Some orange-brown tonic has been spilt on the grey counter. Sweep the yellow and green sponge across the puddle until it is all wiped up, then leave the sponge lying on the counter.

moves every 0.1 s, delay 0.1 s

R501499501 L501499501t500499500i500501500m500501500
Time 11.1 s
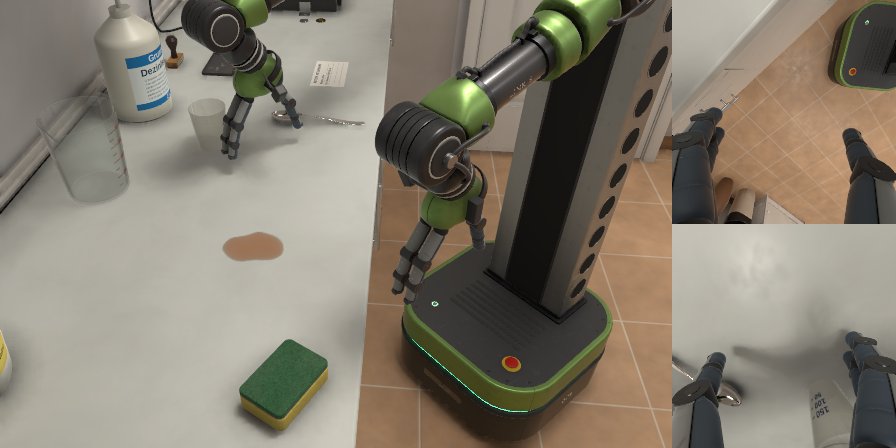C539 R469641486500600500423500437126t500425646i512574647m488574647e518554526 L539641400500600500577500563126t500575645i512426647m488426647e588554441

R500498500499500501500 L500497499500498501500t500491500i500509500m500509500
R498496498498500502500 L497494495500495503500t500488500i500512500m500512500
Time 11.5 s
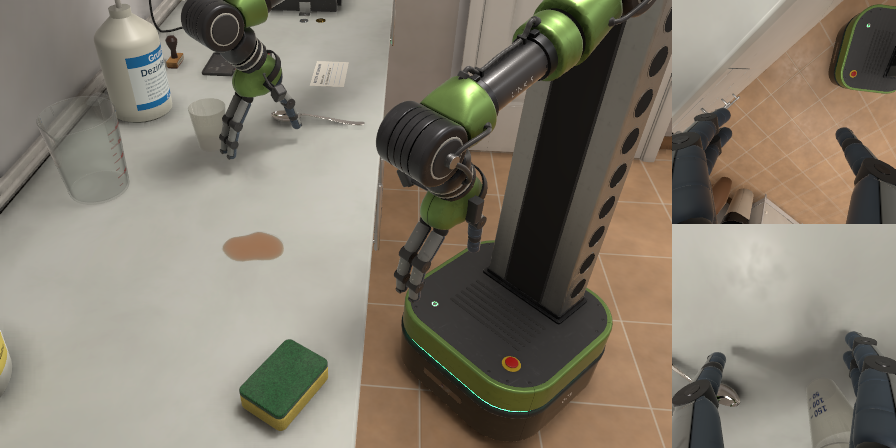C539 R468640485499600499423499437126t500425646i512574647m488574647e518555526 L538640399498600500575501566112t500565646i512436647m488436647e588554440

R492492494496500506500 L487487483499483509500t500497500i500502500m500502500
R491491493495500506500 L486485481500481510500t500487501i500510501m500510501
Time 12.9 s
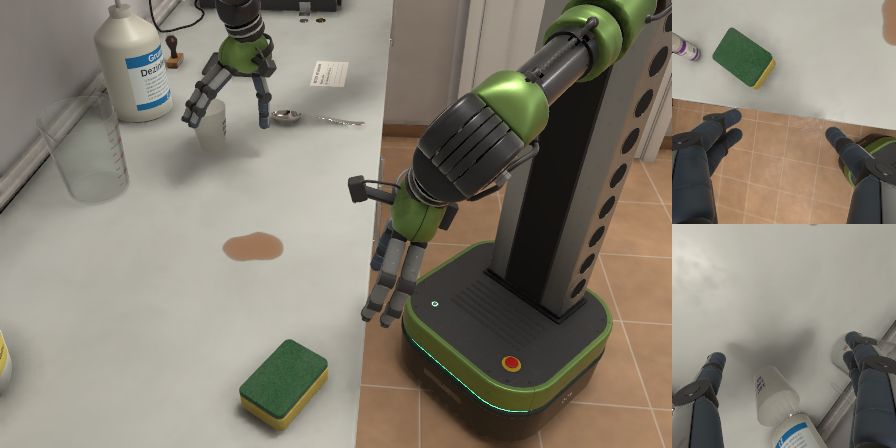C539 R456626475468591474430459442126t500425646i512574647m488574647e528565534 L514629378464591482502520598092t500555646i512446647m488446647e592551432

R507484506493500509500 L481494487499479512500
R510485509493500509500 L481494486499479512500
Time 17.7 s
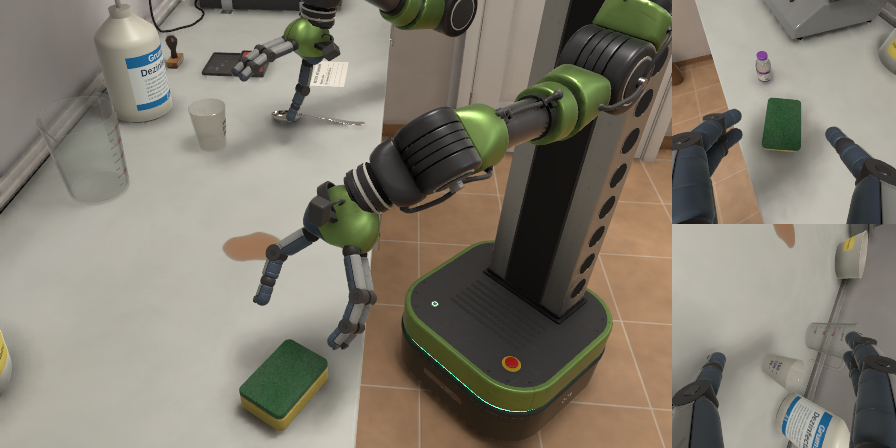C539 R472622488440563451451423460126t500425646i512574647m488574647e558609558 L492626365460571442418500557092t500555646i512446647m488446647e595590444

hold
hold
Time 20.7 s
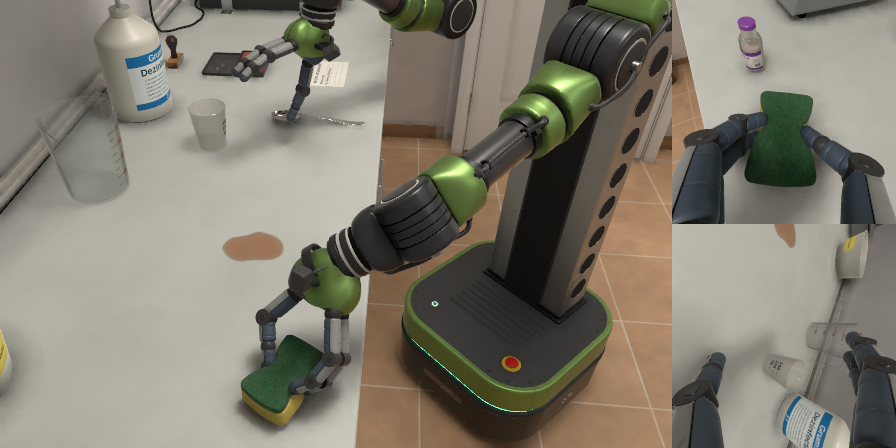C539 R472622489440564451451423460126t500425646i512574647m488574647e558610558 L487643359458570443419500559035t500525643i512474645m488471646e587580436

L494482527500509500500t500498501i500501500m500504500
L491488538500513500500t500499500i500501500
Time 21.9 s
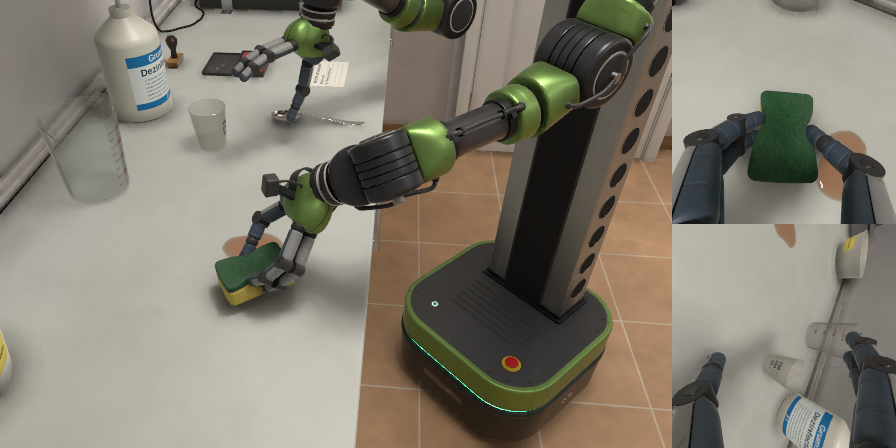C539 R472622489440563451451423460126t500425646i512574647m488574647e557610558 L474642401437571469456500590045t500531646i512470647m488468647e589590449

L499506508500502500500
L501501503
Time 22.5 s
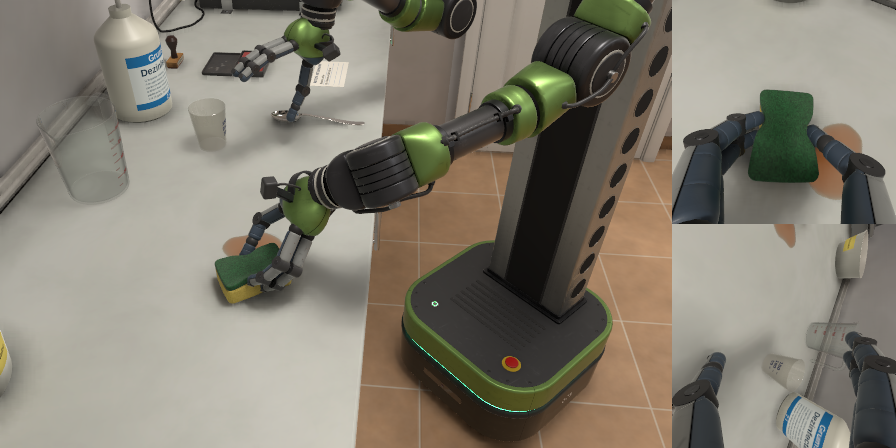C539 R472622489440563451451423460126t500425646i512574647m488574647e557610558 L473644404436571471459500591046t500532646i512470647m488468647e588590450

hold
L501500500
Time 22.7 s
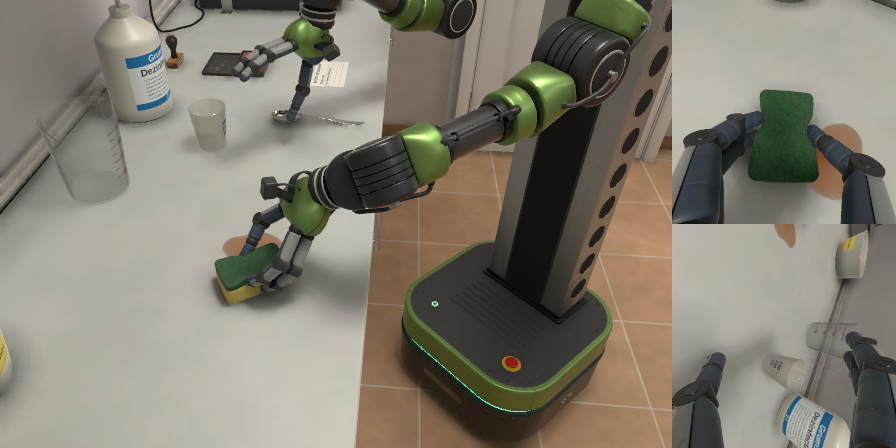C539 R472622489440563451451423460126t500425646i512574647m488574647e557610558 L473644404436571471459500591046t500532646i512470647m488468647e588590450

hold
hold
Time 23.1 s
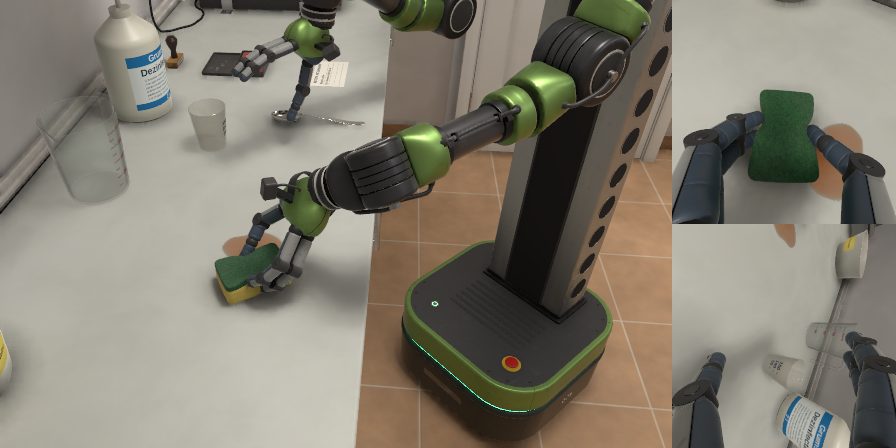C539 R472622489440563451451423460126t500425646i512574647m488574647e557610558 L473644404436571471459500591046t500532646i512470647m488468647e588589450

L495500513
L490501524
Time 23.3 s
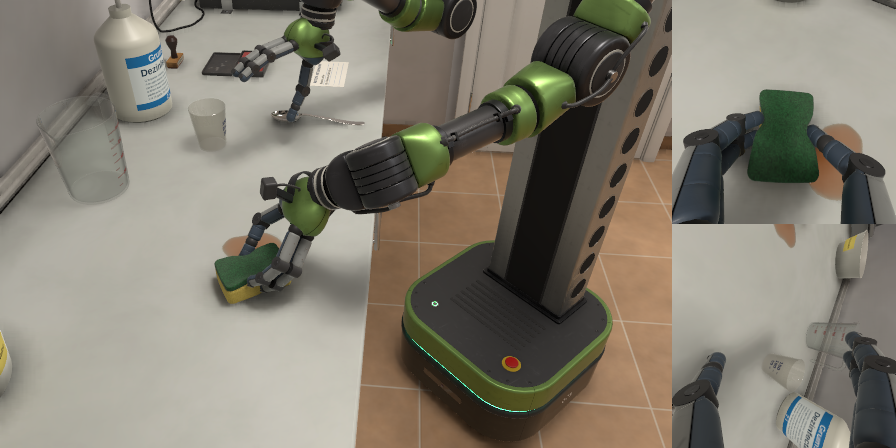C539 R472622489440563451451423460126t500425646i512574647m488574647e557610558 L473644404436571471459500591046t500532646i512470647m488468647e588589450

L486501534
L483501540
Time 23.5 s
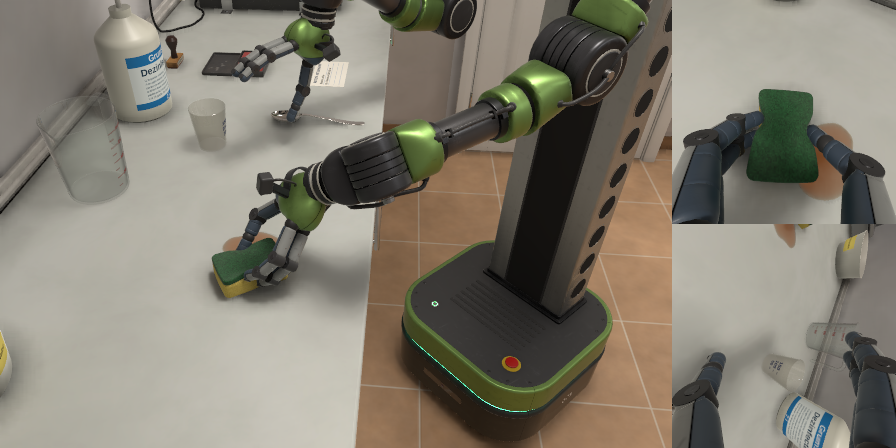C539 R472622489440563451451423460126t500425646i512574647m488574647e557610558 L471645408436571471459500591046t500532646i512470647m488468647e588590451

L481501543
L482501543
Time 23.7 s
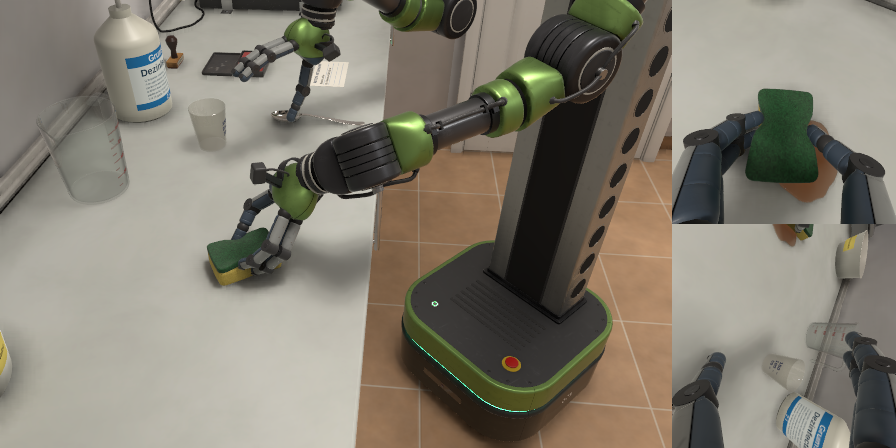C539 R472622489440563451451423460126t500425646i512574647m488574647e557610558 L468645415436571471459500591046t500532646i512470647m488467647e587590454

L484501541
L491500536
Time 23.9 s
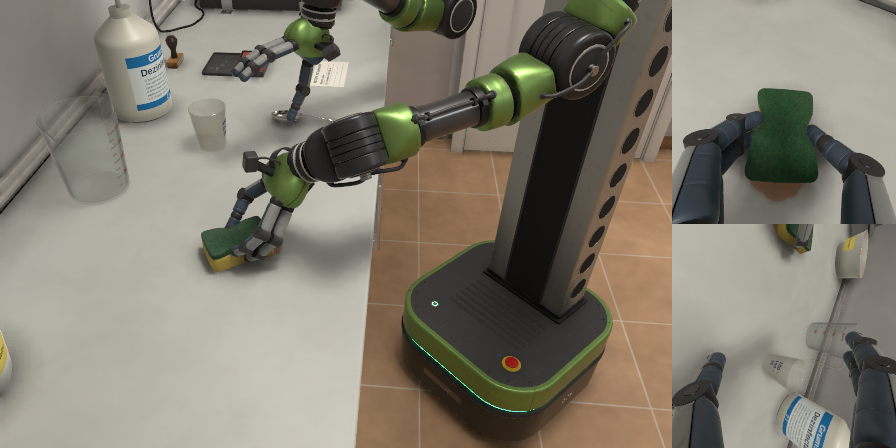C539 R472622489440563451451423460126t500425646i512574647m488574647e557610558 L465645422436571471459500591046t500532646i512469647m488467647e586590457

L502500529
L514500522
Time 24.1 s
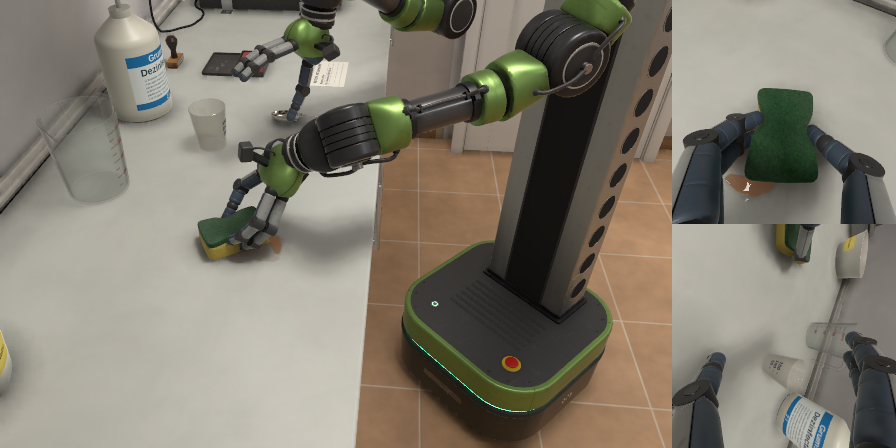C539 R472622489440564451451423460126t500425646i512574647m488574647e557610558 L463645428436571471459500591046t500532646i512469647m488467647e585591460

R501499500 L524501515
L528501505
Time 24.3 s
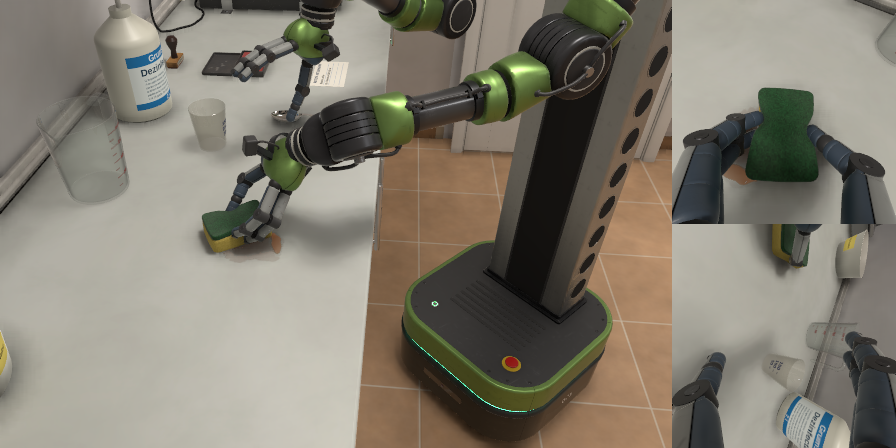C539 R472622489440564451451423460126t500425646i512574647m488574647e557610558 L465645431436571471459500591046t500532646i512469647m488467647e587593462

L527501491
L524501477
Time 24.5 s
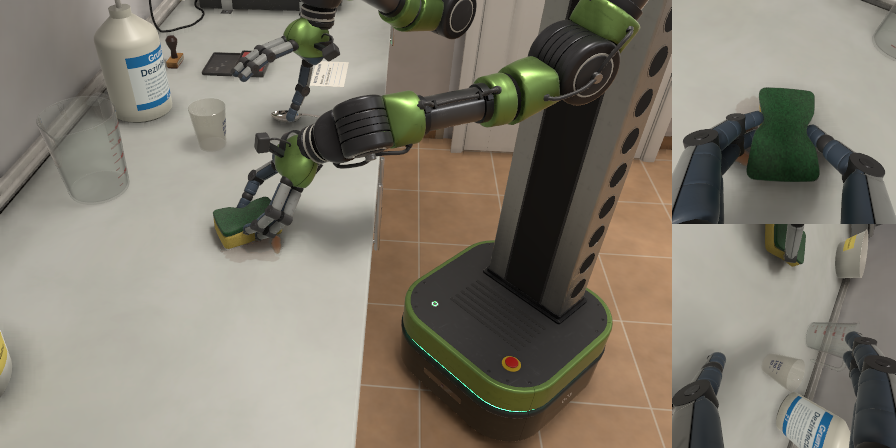C539 R472622489440563451451423460126t500425646i512574647m488574647e557610558 L470645432436571471459500591046t500532646i512469647m488468647e593598464

L522501465
L521501459
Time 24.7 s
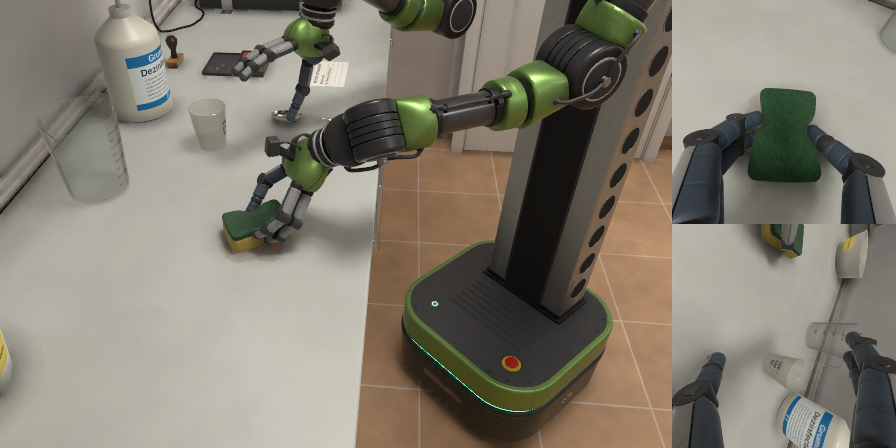C539 R472622489440563451451423460126t500425646i512574647m488574647e557610558 L473645429436571471459500591046t500532646i512469647m488468647e595598464

L521501456
L521501455
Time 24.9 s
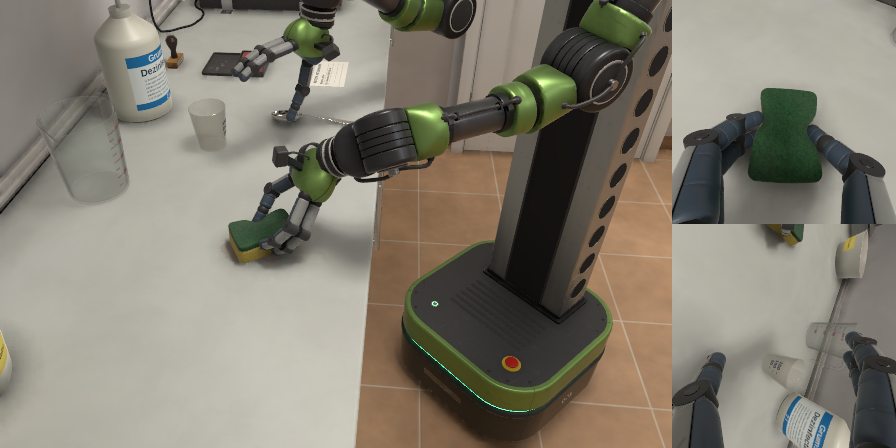C539 R472622489440563451451423460126t500425646i512574647m488574647e557610558 L476645422436571471459500591046t500532646i512470647m488468647e596598461

L522501455
L521501458
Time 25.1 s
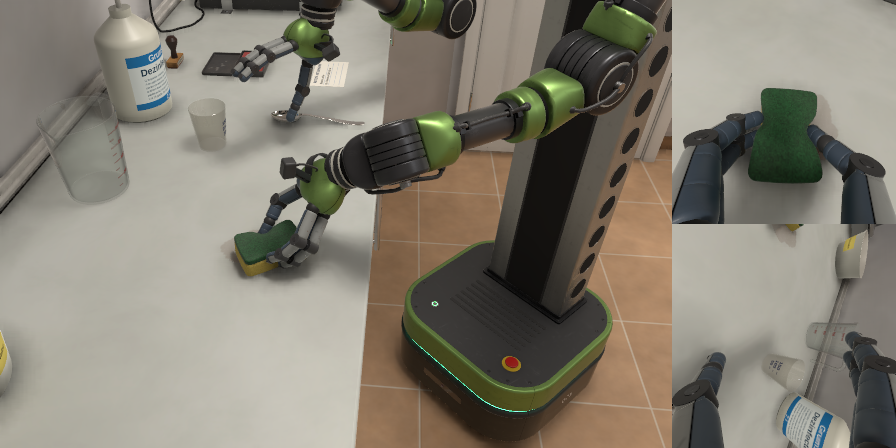C539 R472622489440563451451423460126t500425646i512574647m488574647e557610558 L479645415436571471459500591046t500532646i512470647m488469647e597598459

L518500462
L514500472
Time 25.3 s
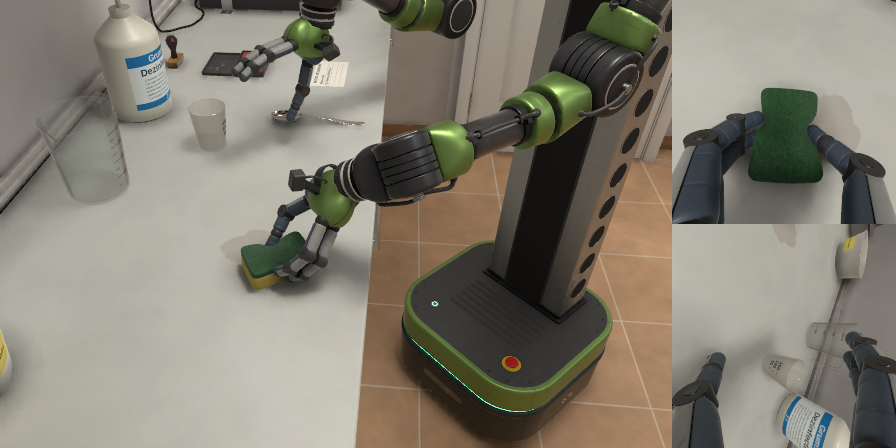C539 R472622489440563451451423460126t500425646i512574647m488574647e557610558 L482645408436571471459500591046t500532646i512470647m488469647e598598456

L509500482
hold
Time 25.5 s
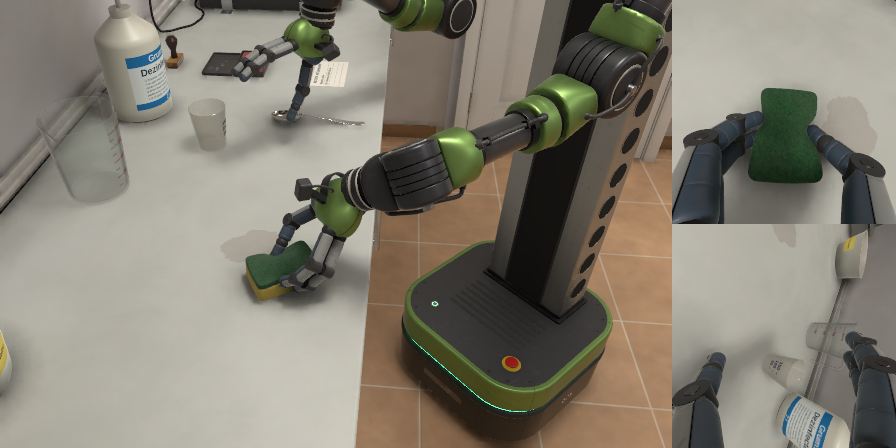C539 R472622489440563451451423460126t500425646i512574647m488574647e557610558 L485645403436571471459500591046t500532646i512470647m488469647e598597453

hold
hold
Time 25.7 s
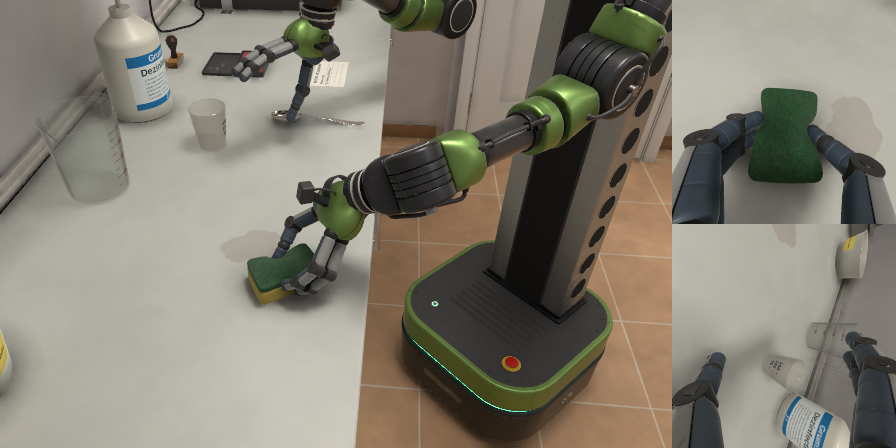C539 R472622489440563451451423460126t500425646i512574647m488574647e557610558 L485645403436571471459500591046t500532646i512470647m488469647e598597453

hold
L501499500t500499500i500499500m500500501
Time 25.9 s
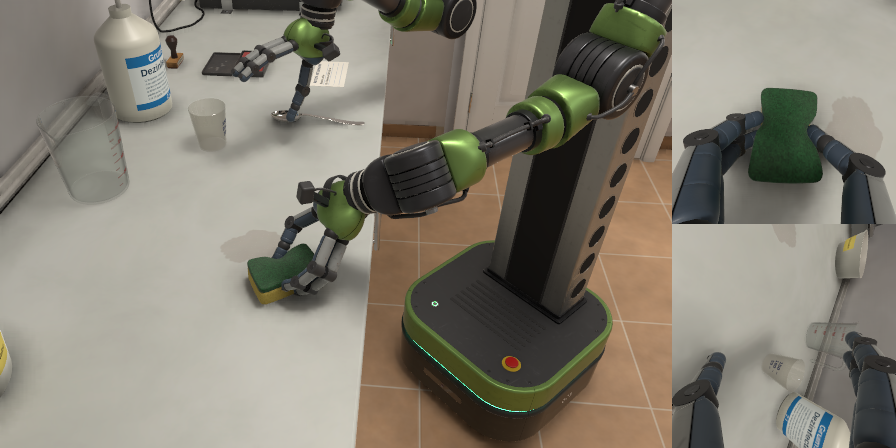C539 R472622489440563451451423460126t500425646i512574647m488574647e557610558 L485645403436571471459500591046t500532646i512470647m488469647e598597453

L501500499t500509500i500489500m500490501
L502500498t500521500i500478500m500479500
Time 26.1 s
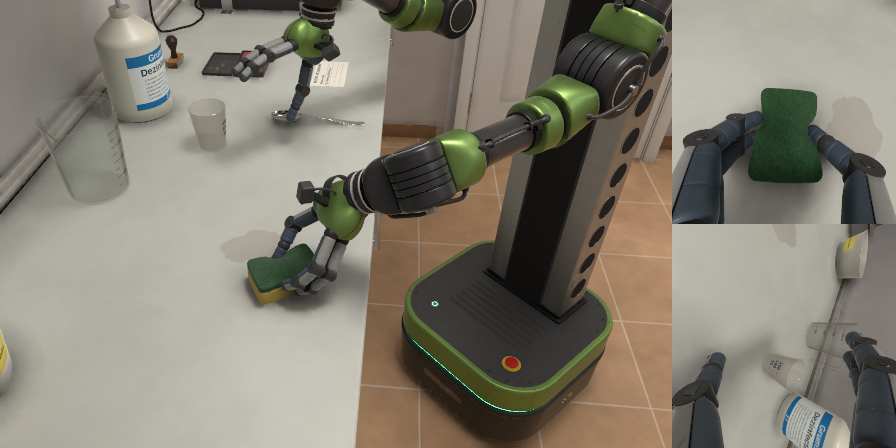C539 R472622489440563451451423460126t500425646i512574647m488574647e557610558 L485645403436571471459500591049t500534646i512468647m488467647e598597453

Lt500523499i500476499m500477499
Lt500520498i500483499m500483499
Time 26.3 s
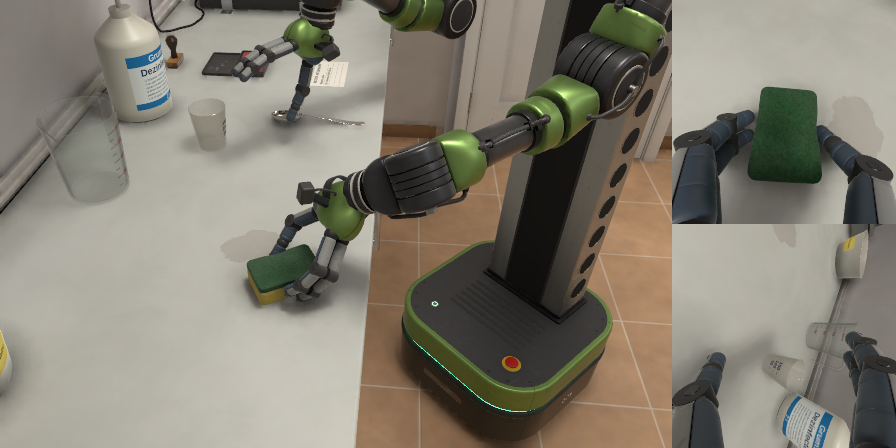C539 R472622488440564451451423460126t500425646i512574647m488574647e557610558 L485646402436571471459500591082t500550647i512451647m488451647e598597453

Lt500509499
hold
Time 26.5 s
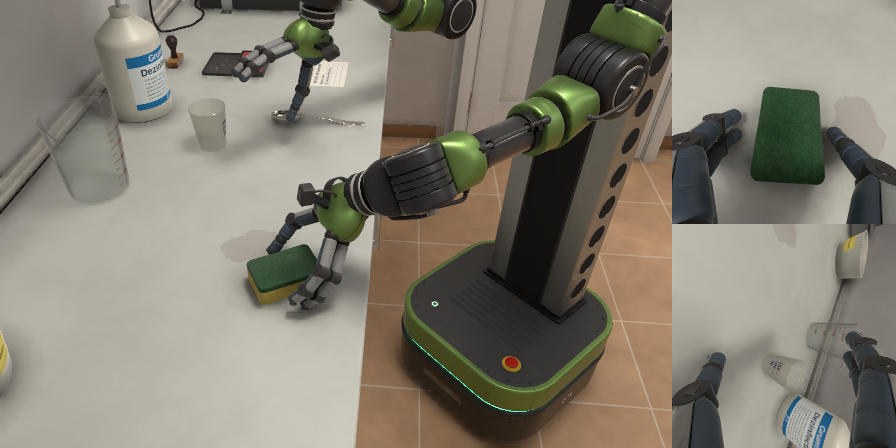C539 R472622488440564451451423460126t500425646i512574647m488574647e557610558 L485646402436571471459500591096t500558645i512445647m488445647e598597453

Lt500499500
hold
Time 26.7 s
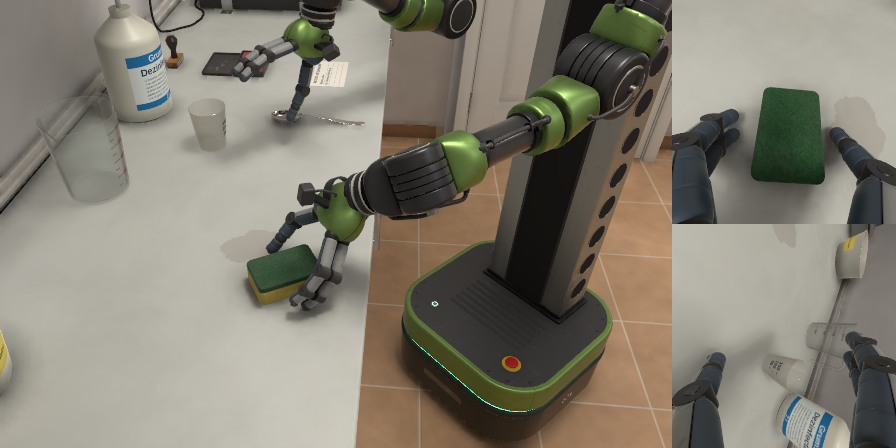C539 R472622489440563451451423460126t500425646i512574647m488574647e557610558 L485646402436571471459500591099t500559645i512443647m488443647e598597453

L501498501
L501495501
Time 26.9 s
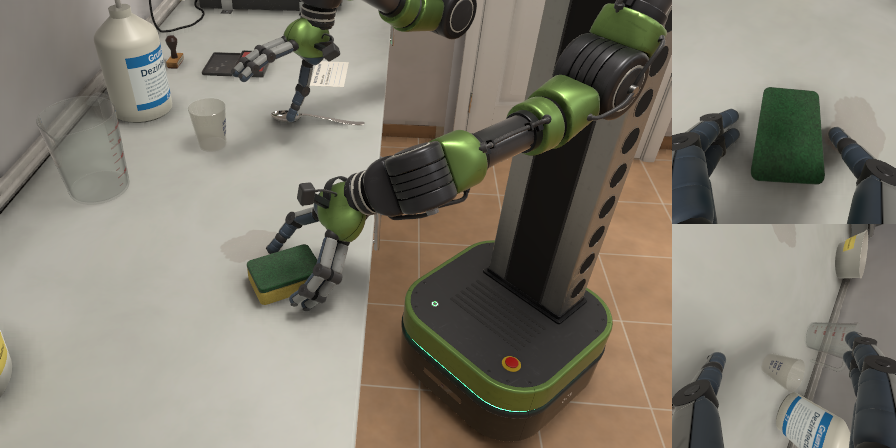C539 R472622489440563451451423460126t500425646i512574647m488574647e557610558 L485645402436571471459500591098t500558645i512443647m488443647e598597453

L502489501
L503481502
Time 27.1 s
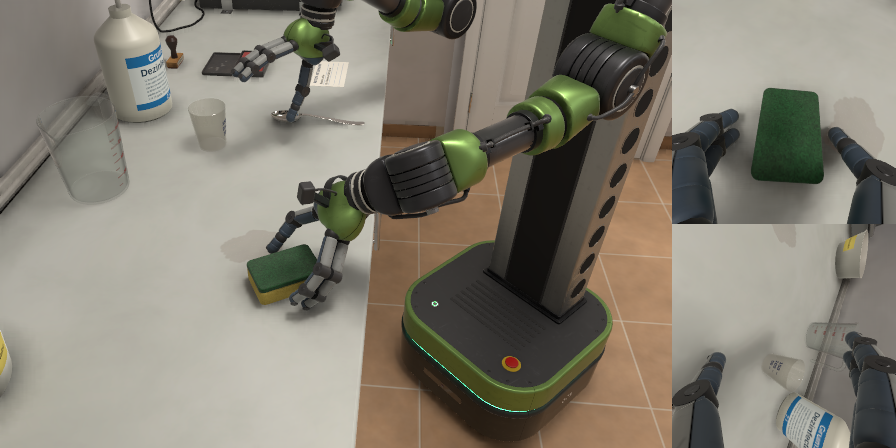C539 R472622489440564451451423460126t500425646i512574647m488574647e557610558 L485645402436571471459500591098t500558645i512443647m488443647e598597453

L505472503
L510463505
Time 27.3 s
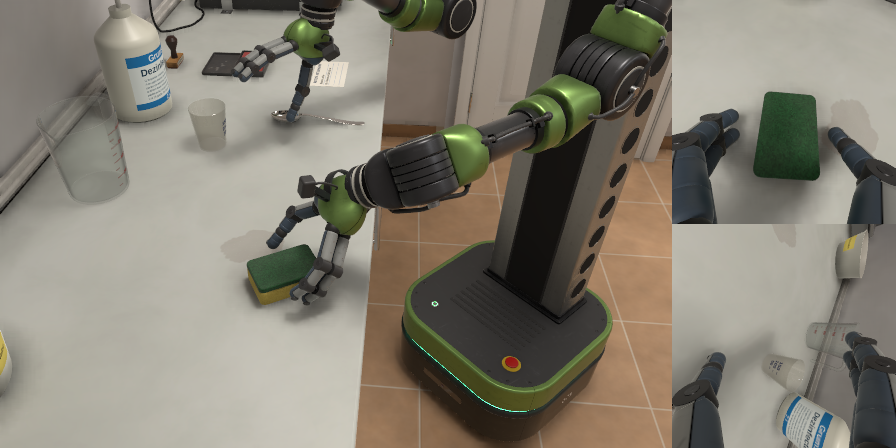C539 R472622489440564451451423460126t500425646i512574647m488574647e557610558 L486642402436571471459500591098t500558645i512443647m488443647e599597453

L517456509
L523454512
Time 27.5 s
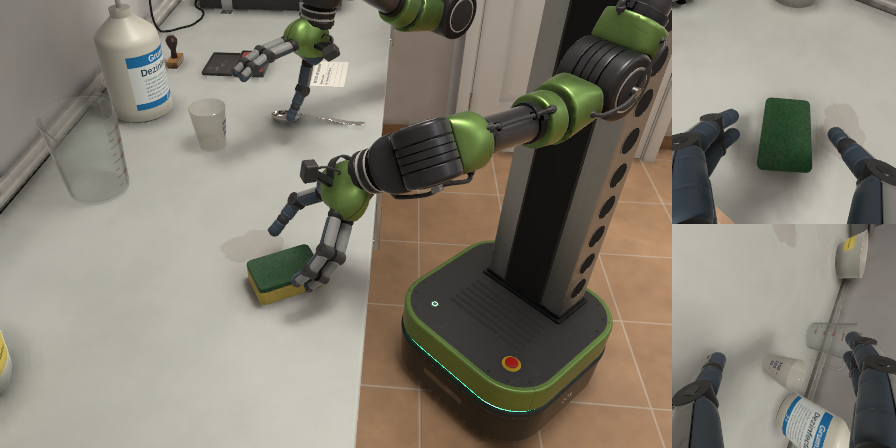C539 R472622489440564451451423460126t500425646i512574647m488574647e557610558 L487635403436571471459500591098t500558645i512443647m488443647e600598454

L527453514
L527458514
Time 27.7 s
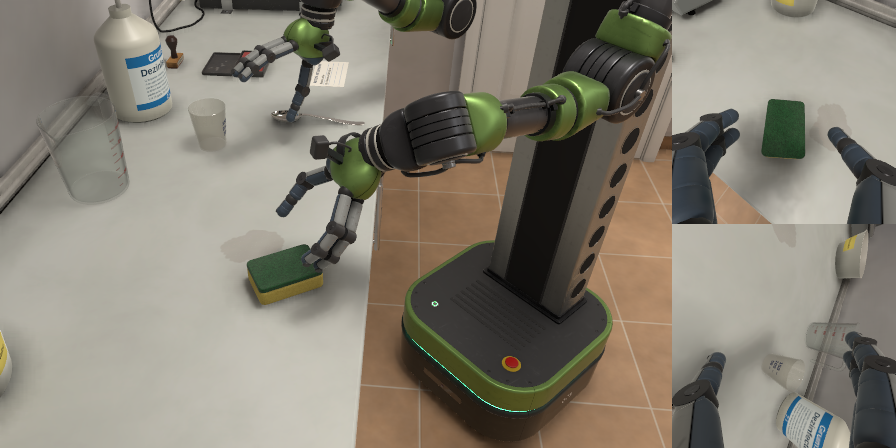C539 R472622489440563451451423460126t500425646i512574647m488574647e557610558 L491628405436571471459500591098t500558645i512443647m488443647e603600456

L524464512
L517474509
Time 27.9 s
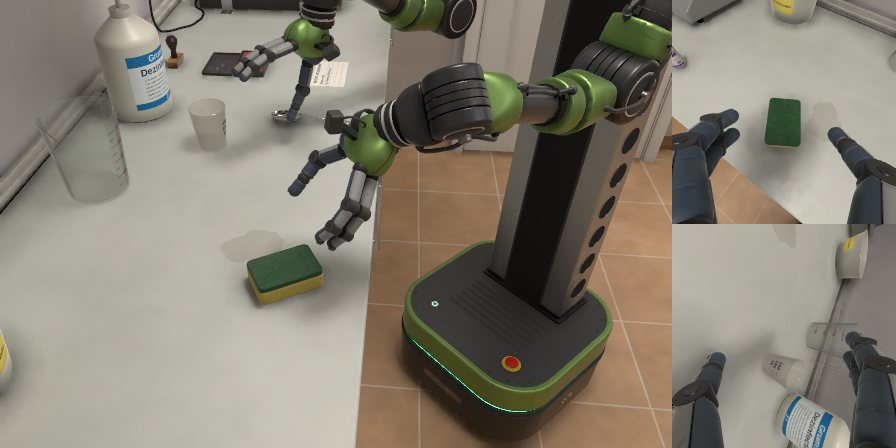C539 R472622489440563451451423460126t500425646i512574647m488574647e557610558 L495621408436571471459500591098t500558645i512443647m488443647e605602457

L510485505
hold
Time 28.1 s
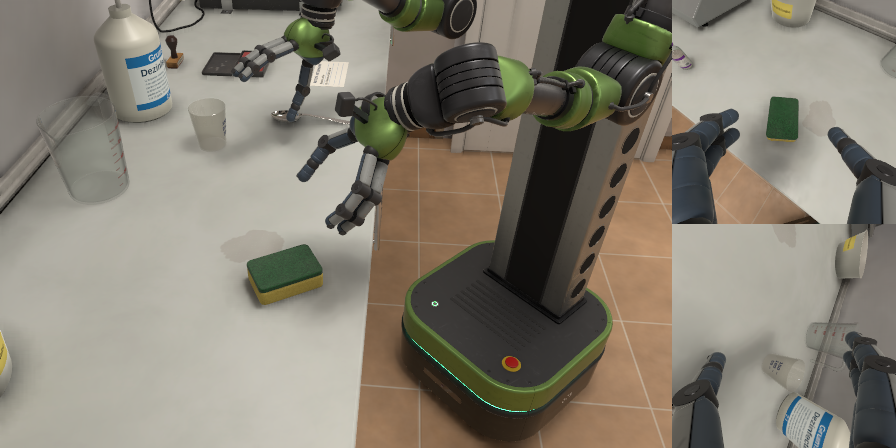C539 R472622489440563451451423460126t500425646i512574647m488574647e557610558 L498617409436571471459500591098t500558645i512443647m488443647e607603459

hold
hold
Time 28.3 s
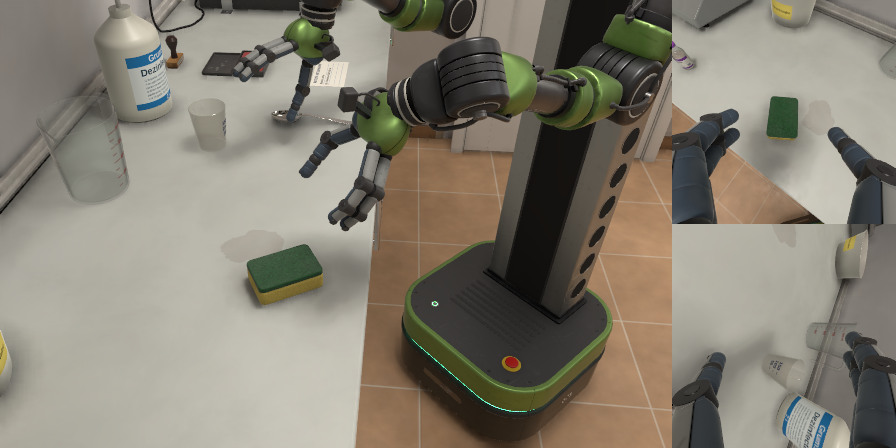C539 R472622489440563451451423460126t500425646i512574647m488574647e557610558 L498616409436571471459500591098t500558645i512443647m488443647e608603459

hold
hold
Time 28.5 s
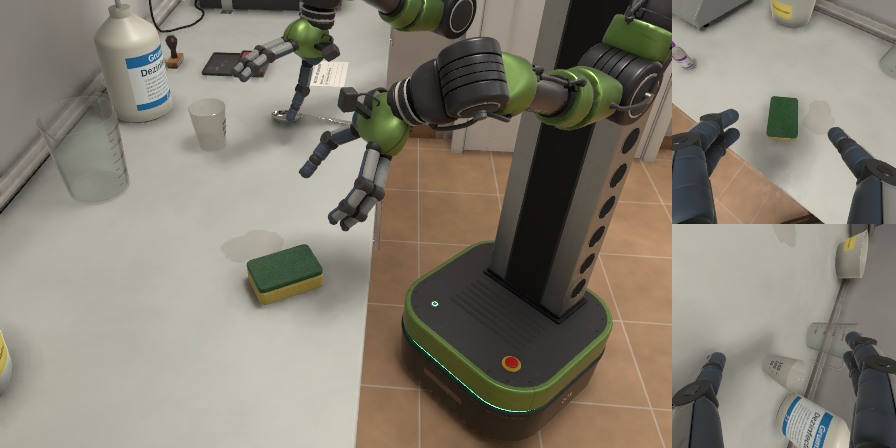C539 R472622488440563451451423460126t500425646i512574647m488574647e557610558 L498616409436571471459500591098t500558645i512443647m488443647e608603459

hold
hold
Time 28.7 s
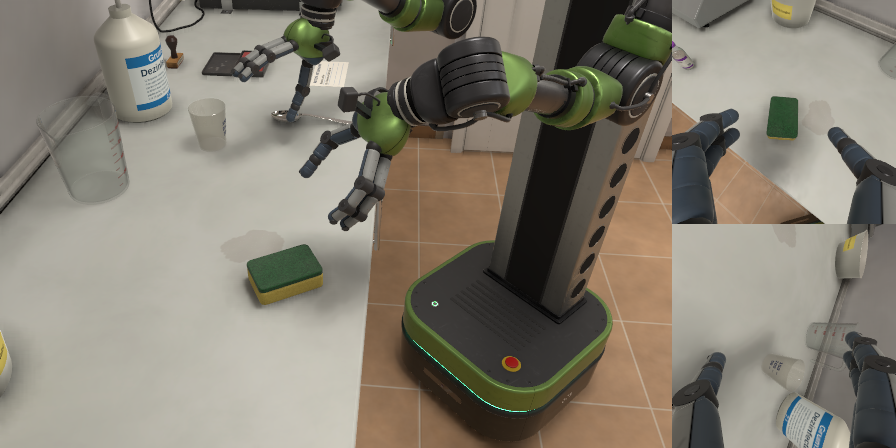C539 R472622489440563451451423460126t500425646i512574647m488574647e557610558 L498616409436571471459500591098t500558645i512443647m488443647e608603459

hold
hold
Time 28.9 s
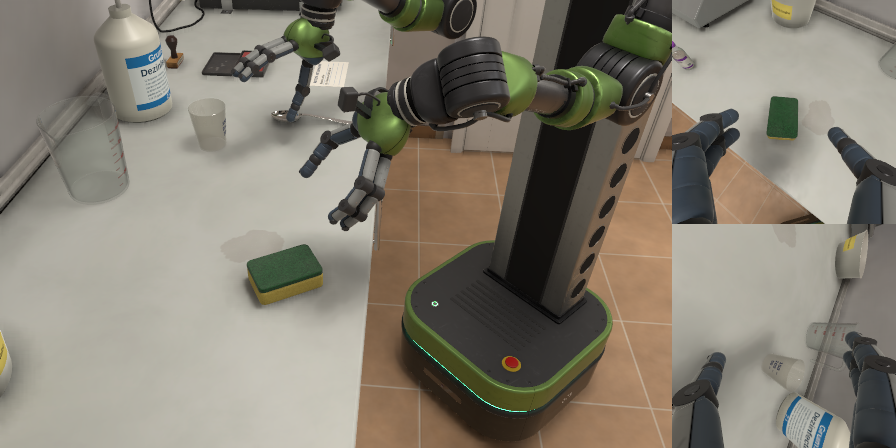C539 R472622489440563451451423460126t500425646i512574647m488574647e557610558 L498616409436571471459500591098t500558645i512443647m488443647e608603459

hold
hold
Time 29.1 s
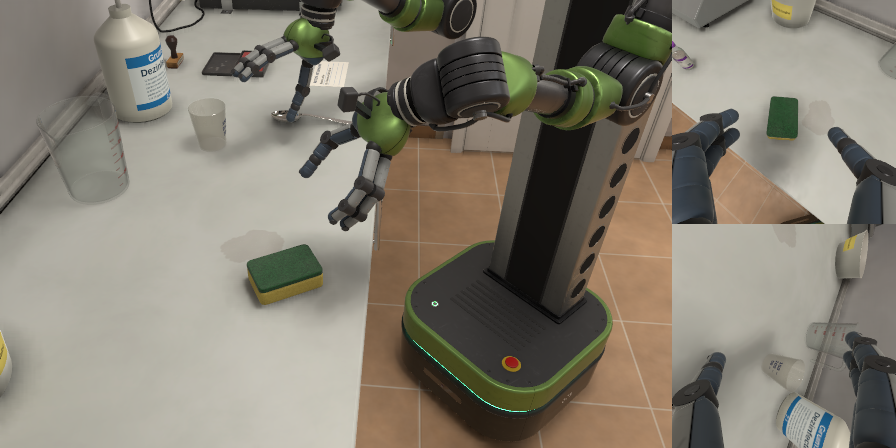C539 R472622489440564451451423460126t500425646i512574647m488574647e557610558 L498616409436571471459500591098t500558645i512443647m488443647e608603459

hold
hold
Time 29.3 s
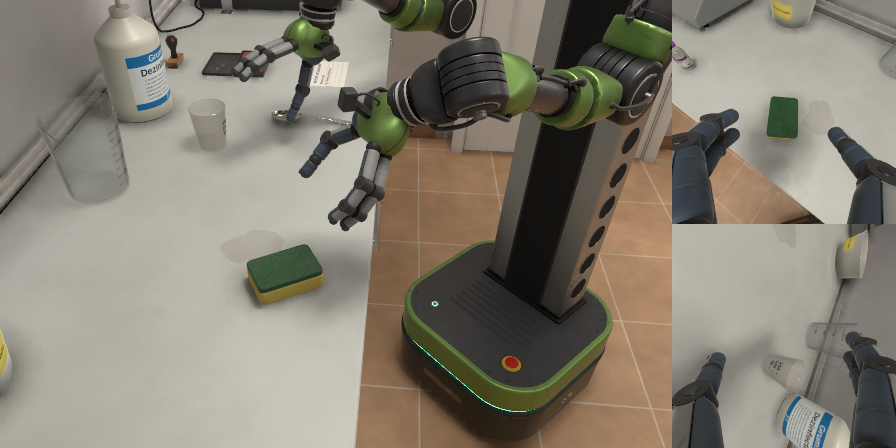C539 R472622489440563451451423460126t500425646i512574647m488574647e557610558 L498616409436571471459500591098t500558645i512443647m488443647e608603459

hold
hold
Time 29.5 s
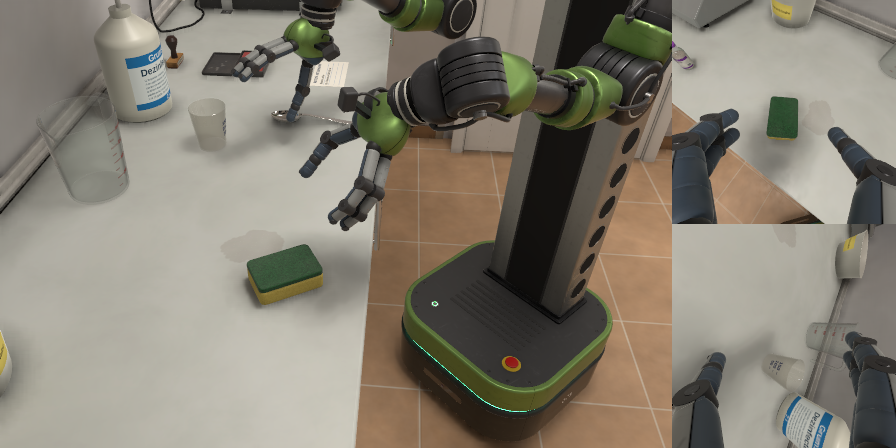C539 R472622489440563451451423460126t500425646i512574647m488574647e557610558 L498616409436571471459500591098t500558645i512443647m488443647e608603459

done
